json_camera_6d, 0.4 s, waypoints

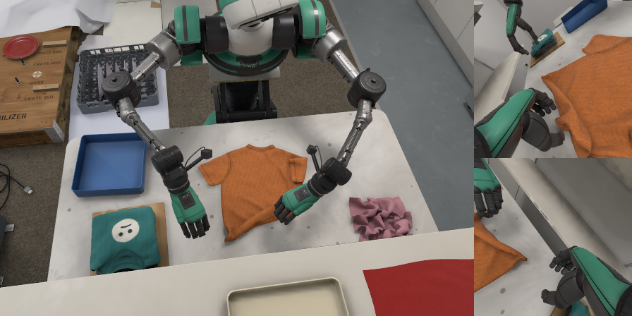R -113 178 1026, -2 54 84, 51 73 -46, 45, tips 15 17 125, 21 77 126, 4 77 125, -13 78 122, -28 80 110. L 165 160 1127, -2 53 85, 93 -30 20, 46, tips 15 -16 125, 21 -77 125, 4 -77 125, -13 -78 122, -28 -79 110. Base. Camera 1093, 2 -53 -85
{"right": {"position": [-0.113, 0.178, 1.026], "rotation": [0.861, -0.420, 0.286, 0.508, 0.730, -0.458], "gripper": 0.045, "thumb": [0.015, 0.017, 0.125], "index": [0.021, 0.077, 0.126], "middle": [0.004, 0.077, 0.125], "ring": [-0.013, 0.078, 0.122], "little": [-0.028, 0.080, 0.110]}, "left": {"position": [0.165, 0.160, 1.127], "rotation": [-0.360, -0.792, 0.493, 0.933, -0.296, 0.205], "gripper": 0.046, "thumb": [0.015, -0.016, 0.125], "index": [0.021, -0.077, 0.125], "middle": [0.004, -0.077, 0.125], "ring": [-0.013, -0.078, 0.122], "little": [-0.028, -0.079, 0.110]}, "base": [0.000, 0.000, 0.000]}

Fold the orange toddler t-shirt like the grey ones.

{"right": {"position": [-0.112, 0.178, 1.026], "rotation": [0.861, -0.420, 0.286, 0.508, 0.730, -0.458], "gripper": 0.046, "thumb": [0.015, 0.016, 0.125], "index": [0.021, 0.077, 0.126], "middle": [0.004, 0.076, 0.125], "ring": [-0.013, 0.078, 0.122], "little": [-0.028, 0.080, 0.109]}, "left": {"position": [0.164, 0.181, 1.157], "rotation": [-0.271, -0.815, 0.513, 0.963, -0.223, 0.153], "gripper": 0.046, "thumb": [0.015, -0.016, 0.125], "index": [0.021, -0.077, 0.125], "middle": [0.004, -0.077, 0.125], "ring": [-0.012, -0.078, 0.121], "little": [-0.028, -0.079, 0.110]}, "base": [0.000, 0.000, 0.000]}
